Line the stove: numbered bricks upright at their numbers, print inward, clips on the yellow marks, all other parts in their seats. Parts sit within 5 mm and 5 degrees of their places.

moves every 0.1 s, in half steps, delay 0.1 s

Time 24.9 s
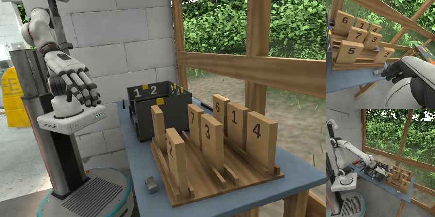C519 R414545438500600500586500448136t521485675i530648677m506649678r482650673l460647646e344456543

hold
R499486488502506502500
R494468470505516507500
R505450457507528511500
R525436453512538515500
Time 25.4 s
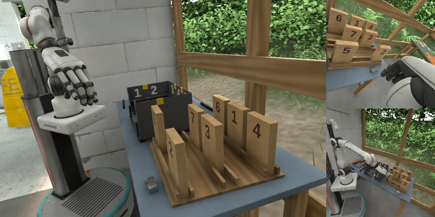C519 R414539433495600504579506438136t521484675i530648677m506649678r482650673l460647646e345455539

R546434460514542516500
R563442474516544516500
R575452489516544514500
R580460496518544512500
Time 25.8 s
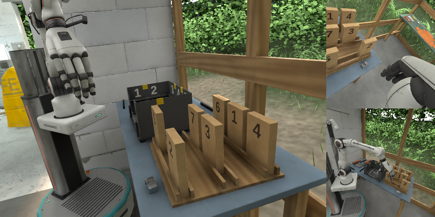C519 R426526427488597520552523418136t521484675i530648677m506649678r482650673l460647646e354456525

R583466500519544510500
R583472504521544510500
R588478508521544508500
R592484511523544503500
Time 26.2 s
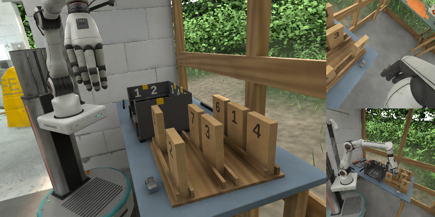C519 R444520429491592538519539410136t521484675i530648677m506649678r482650673l460647646e370461510

R584488514520538502500
R568494514516528500500
R540498511512516499500
R513498505
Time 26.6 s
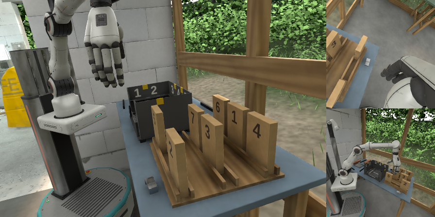C519 R460518432500587549498549413136t521484675i530649677m506649678r482650673l460647646e383470500

R500498502
hold
hold
hold
hold
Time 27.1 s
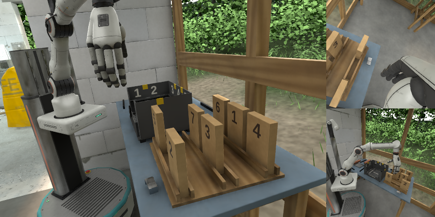C519 R460518432501587550499550413136t521484675i530649677m506649678r482650673l460647646e383470499

R496496500
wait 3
B500500501
B502499507
B504496517
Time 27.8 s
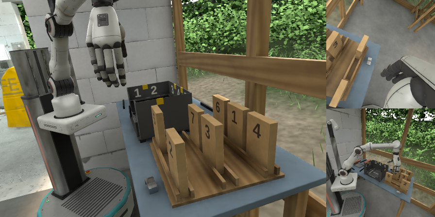C519 R460518432501587550499550413136t521484675i530649677m506649678r482650673l460647646e383470499

B507494528
B510492538
B513490549
B515488558
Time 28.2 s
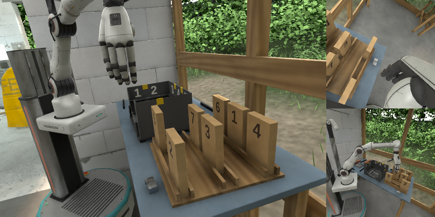C519 R472518440496586550507550414136t521484675i530649677m506649678r482650673l460647646e390470500

B516487565
B518486569
B519486573
B520485578
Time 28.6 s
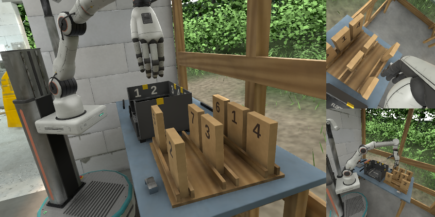C519 R493518461486587548524550417136t521484675i530649677m506649678r482650673l460647646e401470503

B520485578
B520485577
B519486574
B518487569
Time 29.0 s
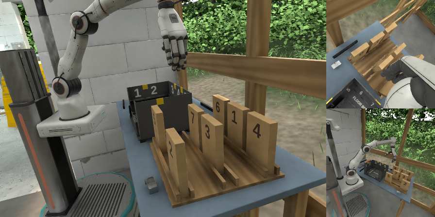C519 R512518491475587543543550425136t521484675i530649677m506649678r482650673l460647646e413470510

B516487563
B514488556
B512490548
B509493538
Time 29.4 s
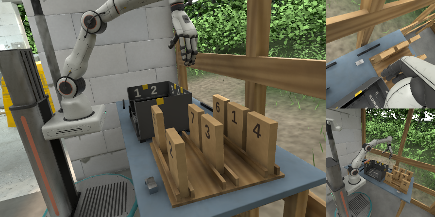C519 R522518517467587538557550434136t521484675i530648677m506649678r482650673l460647646e420470517

B507495528
B504497517
hold
hold
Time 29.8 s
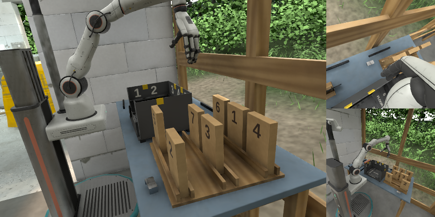C519 R525518528465587535561550439136t521484675i530648677m506649678r482650673l460647646e422470519

hold
hold
hold
E488501
E461502
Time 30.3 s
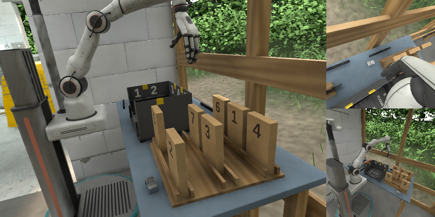C519 R524518527465587536561550439136t521484675i530649677m506649678r482650673l460647646e422470519

E430504
E407505
E402506
E419505
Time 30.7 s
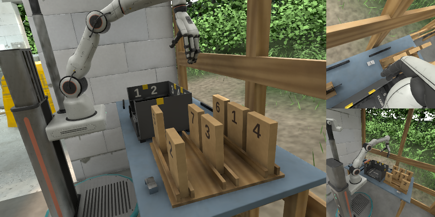C519 R524518527465587536561550439136t521484675i530649677m506649678r482650673l460647646e422470519

hold
hold
hold
hold
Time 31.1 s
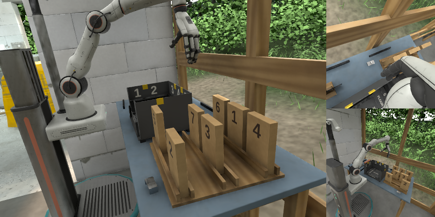C519 R524518527465587536561550439136t521484675i530649677m506649678r482650673l460647646e422470519

hold
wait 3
Ri501500500r500495501
Ri502500500m501500500r500467498l502482507
Ri503500500m502500500r502420471l506440505
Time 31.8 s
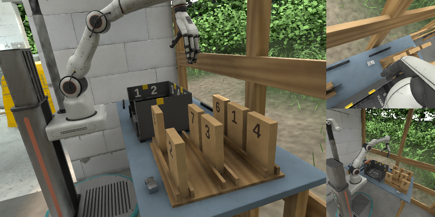C519 R524518527465587536561550439136t521485675i531648677m506649678r482638674l461642648e422470519

Rm503500500r503419436l510413471
Rr502452429l508434435
Rr501487460l503473441
Ri501500500r501499489l500499469
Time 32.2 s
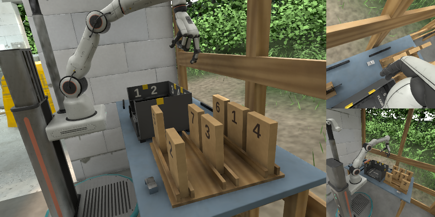C519 R524518527465587536561550439136t521484675i533648677m509649678r485557600l470553594e422470519

Rr501500497l501501494
R495502507t500504501i500493501m500496500r501501494l501501496
R487518528t500509501i500488501m500490500r500501494
R479534555t500511501i500486500m500488500l500501498
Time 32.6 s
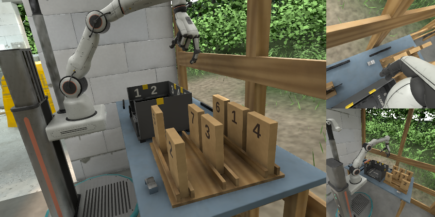C519 R523520530465586536561550439132t522489676i533640678m509644678r486557595l470555585e421469520

R468546586t500513500i500489500m500488500
R459552603t500512500i500488500m500488500
R454554612t500512500i500487500m500488500
R456552611t500513500i500488500m500488500
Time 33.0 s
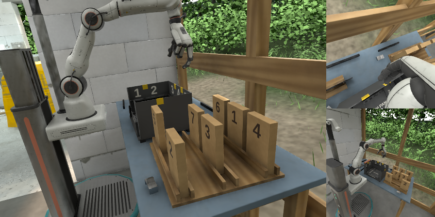C519 R516531551465587535561550439099t522505677i533623678m509628678r486557594l470555585e413465526

R456552611t500512500i500488500m500488500
R457554609500496498500t500511500i500488500m500488500
R455556608497482495500t500510500i500488500m500488500
R453558608495470491500t500510500i500488500m500488500
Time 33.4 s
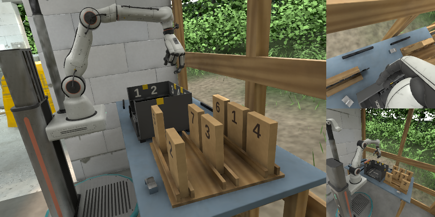C519 R507544576464588532566548442069t522520677i533608678m509612678r486557594l470555585e408464533

R453560606494464489500t500509500i500488500m500488500
R451564606494460487500t500509500i500488500m500488500
R451566604494458485500t500510500i500488500m500488500
R450568601494458485500t500510500i500489500m500488500
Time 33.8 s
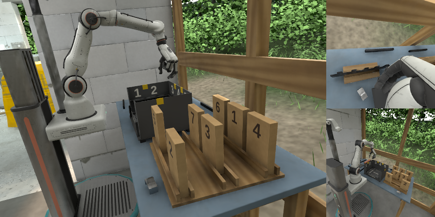C519 R496558598465592515584539462041t522532677i534592678m509597678r486557594l470555585e405464540

R450570601497456483500t500510500i500494500m500488500
R448570597499456484500t500511500i500496500m500495500
R447572595501456482500t500507500i500499500
R447574595503456482500t500508498i499494498m500495498r500500498l500500498
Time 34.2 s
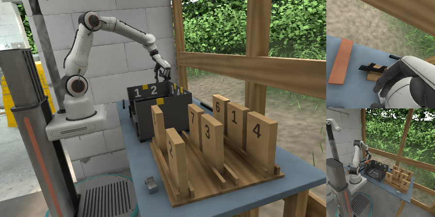C519 R486575620473596501596527492020t522544677i534585678m509587678r486557594l470555585e403466548

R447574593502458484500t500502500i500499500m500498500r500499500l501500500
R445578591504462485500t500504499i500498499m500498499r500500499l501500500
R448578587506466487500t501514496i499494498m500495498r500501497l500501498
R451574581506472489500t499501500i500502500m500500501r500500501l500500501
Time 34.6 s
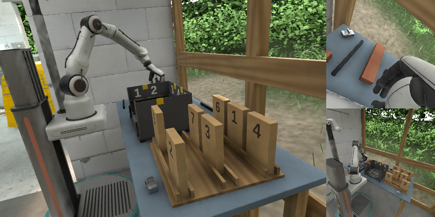C519 R474592640484599496596517521009t522552675i533581677m509583677r486557592l470556583e402470559

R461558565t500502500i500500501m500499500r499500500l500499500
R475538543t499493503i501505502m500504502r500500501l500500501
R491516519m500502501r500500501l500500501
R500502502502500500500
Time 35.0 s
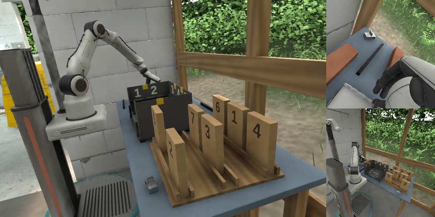C519 R468602651487599496595514527013t521549677i533584678m509584678r486557593l469556584e402475567

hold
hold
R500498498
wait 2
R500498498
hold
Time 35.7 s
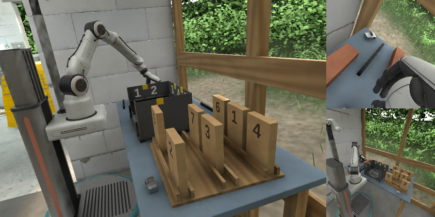C519 R469602651487599496595514527015t521548677i534584678m509585678r486557594l469555585e402475566

hold
R462498456500500498500
R434500419498498498500
R446498435
R481498477
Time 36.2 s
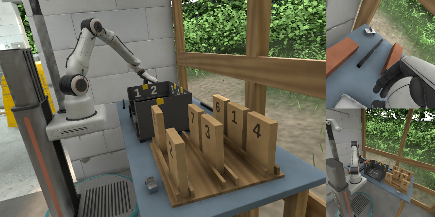C519 R460602641488599496595513527015t521548677i534585678m509585678r486557594l469555585e397469559

hold
hold
R498514498500502502500
R496530497
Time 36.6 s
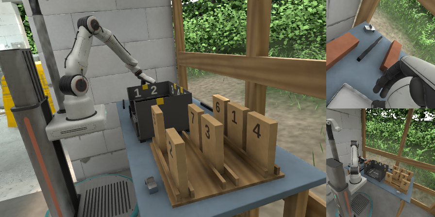C519 R460602640488599496595513527015t521548677i534585678m509585678r486557594l469555585e397469560

R496540497
R498536500t500504500i500496500m500496500
R498528498t500506500i500494500m500494500
R498518498t500506500i500494500m500494500
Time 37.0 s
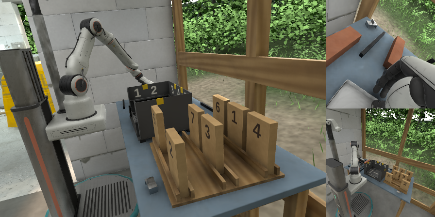C519 R459611640487599495595514527011t521550677i534582678m509582678r486557594l469555585e399472564

R498508498500500500500t500503500i500494500m500494500
Rt500500499i500494499m500494499
R498500498t501509497i499497498m500497498r500500498l501500499
R498500498t502521492i498493496m499493495r500500496l501500496
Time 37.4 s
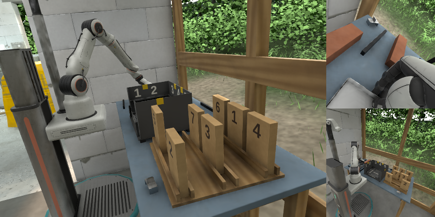C519 R459613640487599495595514527001t521553677i534575678m509575678r486557594l469555585e399473564

Rt504533487i497488495m499488493r500500496
Rt504533486i497486494m499486492r500500496l501501496
Rt504531487i496485494r500500496l501501496
Rt504531487m499485492r500500496
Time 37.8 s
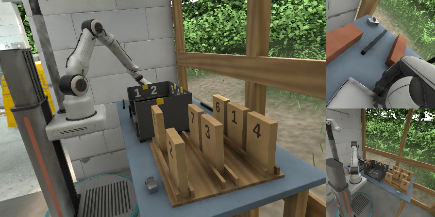C519 R459613640487599495595514527000t521557676i534575677m509576677r486557589l470556580e399473564

Rr500501496l500501497
Rr500501496l500501497
R500496498
R500486498r500501496l500501497
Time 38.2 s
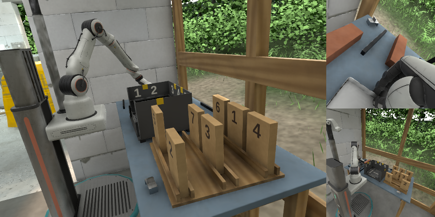C519 R459613640487599496595514527000t521557676i532576677m510576677r486557584l470557576e399473564

R500470498
R500442498
R501416496r499502499l500501499
R502390490500496502500
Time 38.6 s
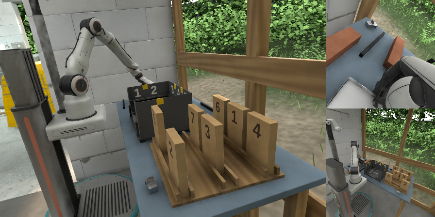C519 R459605640487599496595513527000t521556676i532575677m510576677r486558581l469558573e396468559

R501372482500488502500
R500366472500480502500i498485494r500502499
R500370462497474504500
R500374449497470506500
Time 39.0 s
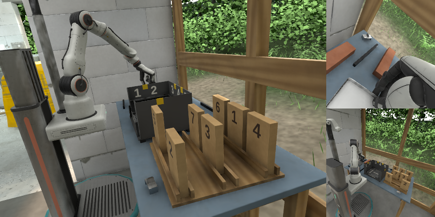C519 R460578635488599495592513537000t521556676i533575677m510575677r486560580l469559573e388460542

R500380437497468506500
R500386423497464506500
R500398413497464506500
R497410400497464504500
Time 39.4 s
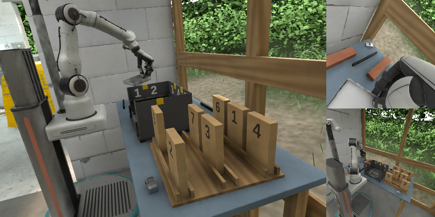C519 R460553621488599490580515558000t522556676i534575677m510575677r486561580l469559573e379455525

R497420392497462504500
R498432386497462506500
R499440378495462505500
R498452372495462505500
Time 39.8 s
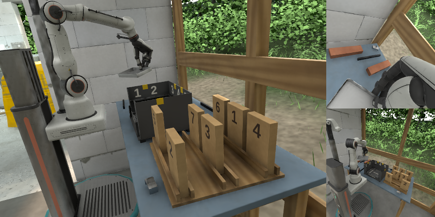C519 R459538597490599487560516578000t522556676i534575677m510576677r486561580l469559573e366455514

R498466370495460503500
R501488368493460503500
R506510371493462505500
R511542380491462505500
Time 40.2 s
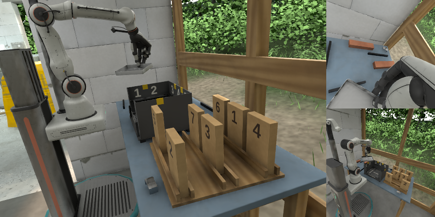C519 R459533569495599483535517592000t522556676i534575677m510575677r486561580l469559573e358456514

R517572395491462503500
R519598416491464503500
R522612437493464503500
R523622455493464503500
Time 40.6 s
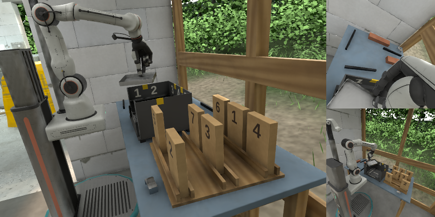C519 R463550549499598480508520598000t522556676i534575677m510575677r486561580l469559573e368455518

R523626469494468501500
R521628481494470499500
R522624489494470499500
R517600495496476497500
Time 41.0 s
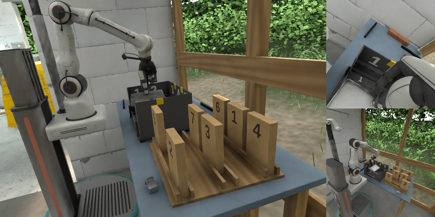C519 R468578543503598478484522596000t522556676i534575677m510576677r486561580l469559573e390457520

R512570498498484498500
R504532499t503533486i496487495m498486493
R500508498
hold
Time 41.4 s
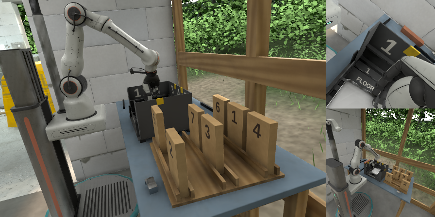C519 R470591542505597478474523594000t521556676i533575678m509576677r486561580l469559573e398459520

R498496500498500498500
R500498500
R500508502496500497500
R499518504
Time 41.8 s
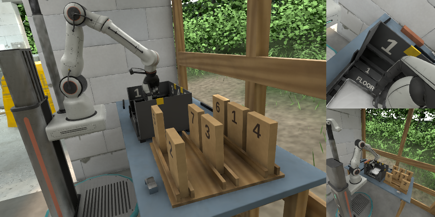C519 R470591542506597478475523594000t521556676i533575678m509576677r486561580l469559573e398459520

R499530504498502500500
R500538500
R498538500
R498534500
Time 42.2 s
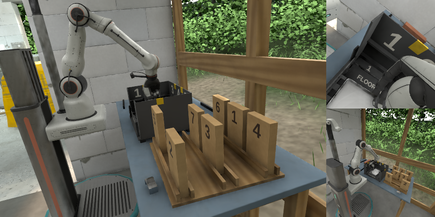C519 R471599543506597477476524594000t521556676i533575678m509576677r486561580l469559573e404461521

R498528500
R498524498
R498512500
R500504498
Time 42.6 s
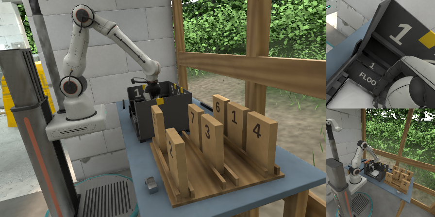C519 R470605543506597477476524594000t521556676i533574677m509575677r486561580l469559573e407462521

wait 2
Rt502517494i499494497m499493497
Rt500501500i500499500m500499500
Rt500499500i500501500m500501500
R498500498t500499499i500502500m500502499
R498490498t500500499i500503500m500503500
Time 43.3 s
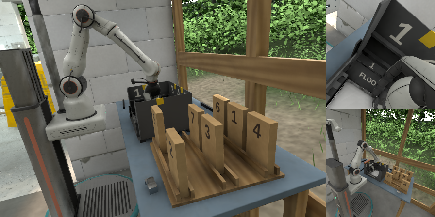C519 R470605543506597477476524594001t521552677i533574677m509576677r486561580l469559573e407462521

R500478498t500499499i500504500m500503500
R501462496t500496500i500507500m500505500r500497504l501498503
R499446494t500497501i500505501m500504501r500496505l501497504
R498414498t501493501i501509501m500508501r500498508l501498508
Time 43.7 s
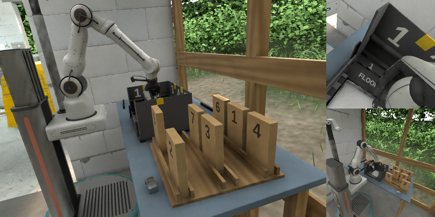C519 R471599543507597476475525594009t521550676i533581677m509581677r486559582l469558574e401460521

R495384505t501489500i501512500m500512500r500499506l501499506
R491368519t501485500i500516500m500516500l500499505
R489370533t500483500i500517500m500517500r500500503l501499503
R487382557t500482500i500517500m500518500r500500503l500500503
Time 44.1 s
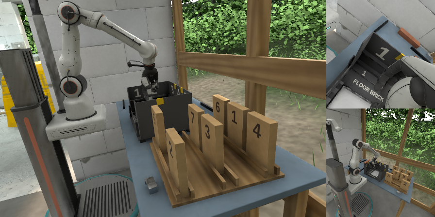C519 R470574545508597477476524594038t522537677i534597678m509596678r486557589l469556582e385456520

R486400579i500512500m500512500r500500503
R485428605r500500503
R485460621
R483492631502500502500
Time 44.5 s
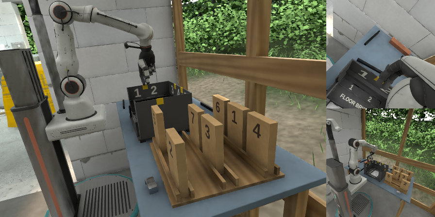C519 R467555564507597476476525594068t521522677i534611678m509611678r486557593l469556584e381456521

R483512631
R486528629
R485538631
R486544629
